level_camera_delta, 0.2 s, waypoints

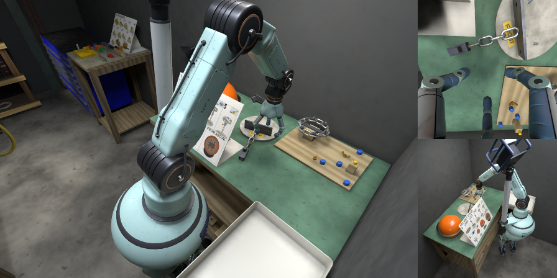R 250 594 734, 1 100 5, 97 -2 25, 72, tips 0 -44 147, 38 22 147, -38 22 147. Base. Camera 738, -1 66 75, 100 1 0

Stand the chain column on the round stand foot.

R491510476501531500501t500500500i500500500m499500500 B500500500
